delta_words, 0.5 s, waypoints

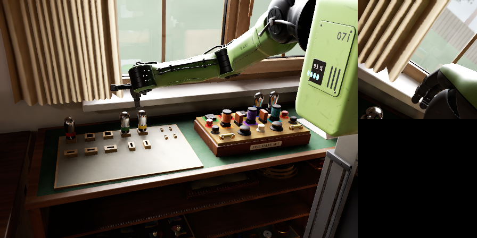R -135 401 999, -5 91 40, -14 -41 90, 47, tips 15 16 124, 24 77 125, 6 78 126, -10 40 66. Base. Camera 569, 1 43 91, 100 -3 0

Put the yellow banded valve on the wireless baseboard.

R right 11 down 46 away 40 tipaway 1 ccw 2 open 1t500500500i500501500m500500500r500500500 B500500500
